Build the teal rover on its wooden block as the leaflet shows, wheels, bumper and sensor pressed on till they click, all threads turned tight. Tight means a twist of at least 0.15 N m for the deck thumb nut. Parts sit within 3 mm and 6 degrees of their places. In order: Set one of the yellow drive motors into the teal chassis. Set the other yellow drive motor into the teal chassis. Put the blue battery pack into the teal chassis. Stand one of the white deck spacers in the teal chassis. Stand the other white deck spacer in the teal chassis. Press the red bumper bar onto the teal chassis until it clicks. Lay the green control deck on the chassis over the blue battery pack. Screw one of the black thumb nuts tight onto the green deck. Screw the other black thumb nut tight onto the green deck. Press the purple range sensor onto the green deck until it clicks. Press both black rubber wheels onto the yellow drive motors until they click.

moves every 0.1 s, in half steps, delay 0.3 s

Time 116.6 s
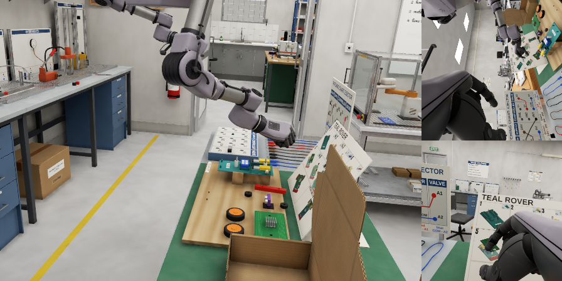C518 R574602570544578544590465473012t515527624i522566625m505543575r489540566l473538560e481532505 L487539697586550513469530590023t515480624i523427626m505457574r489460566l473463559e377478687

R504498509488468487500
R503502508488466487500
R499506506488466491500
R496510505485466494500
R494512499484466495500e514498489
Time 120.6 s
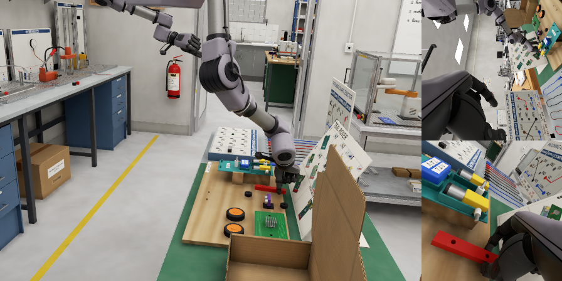C518 R568639549501600503543496590006t515532625i522562626m505543575r489540566l473538560e506534505 L487539697586550513469530590023t515480624i523427626m505457574r489460566l473463559e377478687

Rt503525489i498477489r500500497
Rt503528488i498475488m500500497r500500497l500500497
Ri498474487m500500497r500500497
Rt507526489m500500497r500500497l500500498
Rm500500497r500500497l500500498
Rt509526489m500500497r500500497l500500498
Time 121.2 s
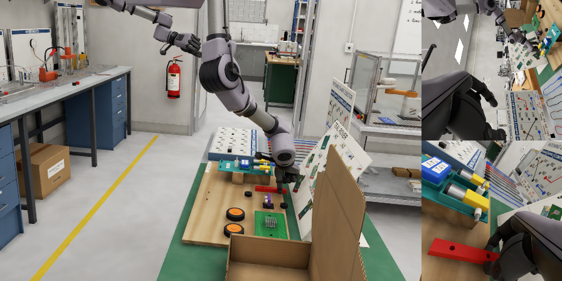C518 R568639549501600504543496590001t511535623i522560625m505543571r489540562l473538557e506534505 L487539697586550513469530590023t515480624i523427626m505457574r489460566l473463559e377478687

R500488500
R500470500t510526489m500500497r500501497l500501498
R501456484498492501500
R501452462500482500500i498474487m500500497l500501498
R497456447500474500500m500501498r500502499l500501498
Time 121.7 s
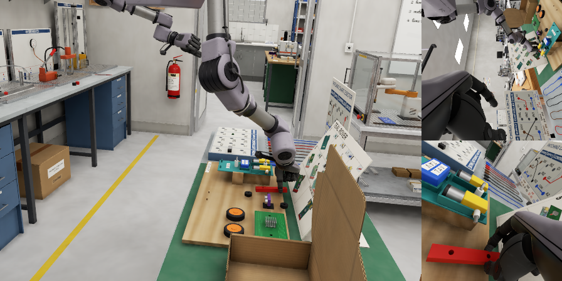C518 R568638549501600504543496590001t511535623i522560625m505544567r489540558l473538554e505534504 L487539697586550513469530590023t515480624i523427626m505457574r489460566l473463559e377478687

R485468446501466502500
R472480459501462502500
R462488469503462500500
R450494480501462502500
R444498489501462502500
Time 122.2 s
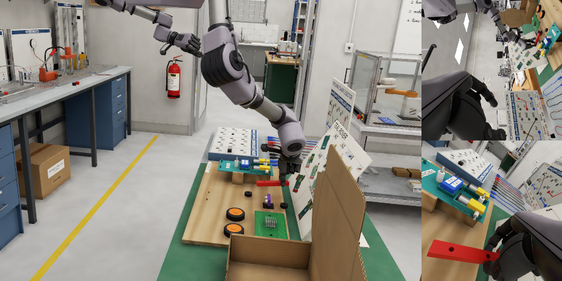C518 R565627538500600503520497598002t512535624i522560625m505544563r488543556l472540551e508525488 L487539697586550513469530590023t515480624i523427626m505457574r489460566l473463559e377478687

R437500500501462502500
R429504509501460502500
R420508517501462502500
R413512528501462502500t510527489l500501500
R407514540500464503500
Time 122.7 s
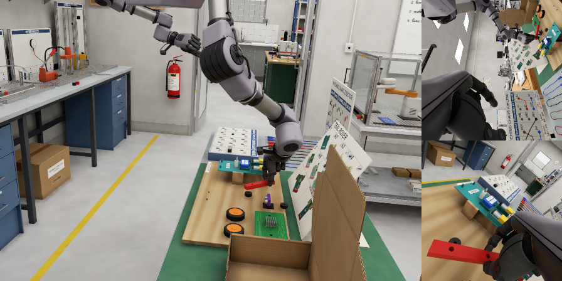C518 R552626536499600504489496599002t512535624i522560625m505544563r488543556l472540551e506523485 L487539697586550513469530590023t515480624i523427626m505457574r489460566l473463559e377478687

R409518549500468503500
R427524545501476502500
R451536532501486502500
R478532514
R494516505500498500500
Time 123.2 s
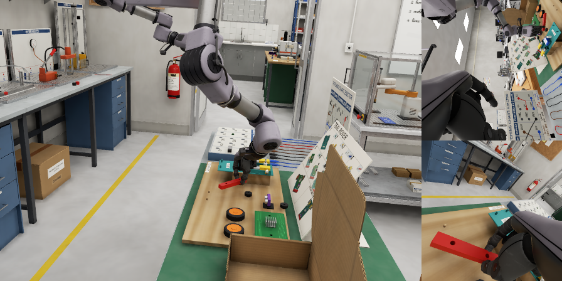C518 R527631546497600504457495590003t516534624i522560625m505544563r488543556l472540551e490529495 L487539697586550513469530590023t515480624i523427626m505457574r489460566l473463559e377478687

hold
hold
hold
R502508499t505528488
R502518499
R501520502
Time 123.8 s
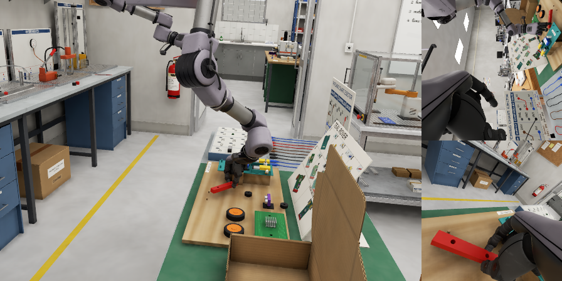C518 R524635548496600504454494589003t516534624i522560625m505544563r488543556l472540551e489531500 L487539697586550513469530590023t515480624i523427626m505457574r489460566l473463559e377478687

R500514503
R500508500
hold
hold
hold
